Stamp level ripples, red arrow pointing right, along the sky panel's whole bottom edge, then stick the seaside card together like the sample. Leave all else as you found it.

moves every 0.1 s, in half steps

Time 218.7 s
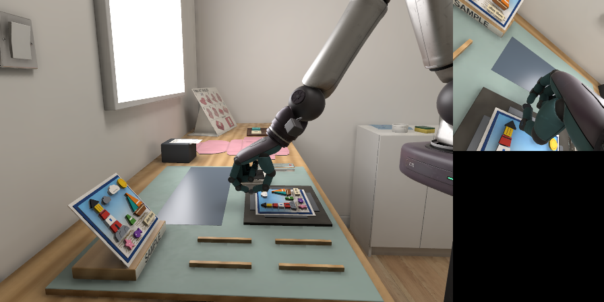C512 R515564419497600501402497517002t517534606i518557608m506543568r490541560l479540555e589438419

R584528533
R557530522
R531524512
R516514505500498500500
hold
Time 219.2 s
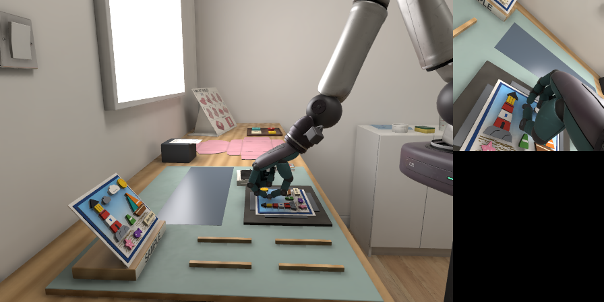C512 R524569422497600501401497516002t517534606i518557608m506543568r490541560l479540555e590439431

hold
hold
hold
R497502500500498500500
R494504501500496500500
R494510501
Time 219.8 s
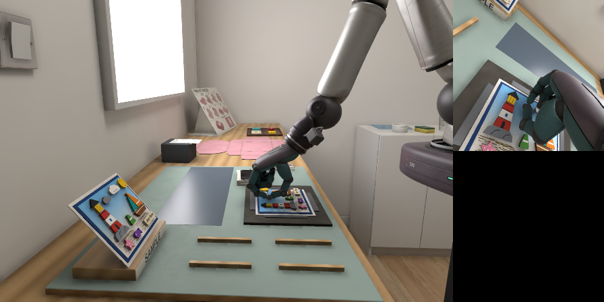C512 R523569422497600501401497514002t517534606i518557608m506543568r490541560l479540555e589439431

R497512500
R500512500
Rt500502499m500501499
Rt500501500i500499500m500500499
Rt500499500i500501500m500499500
